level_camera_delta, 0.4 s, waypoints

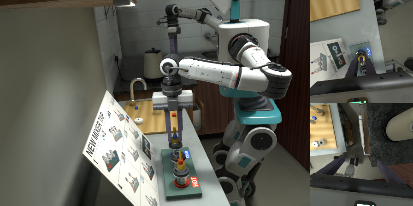R 97 297 1526, 0 100 0, 20 0 98, 128. L 33 436 746, 0 100 1, 100 0 -6, 24. Base. Camera 1367, -3 37 93, 100 9 0

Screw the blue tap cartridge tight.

R500500500 L501500498499600501496 B500500500
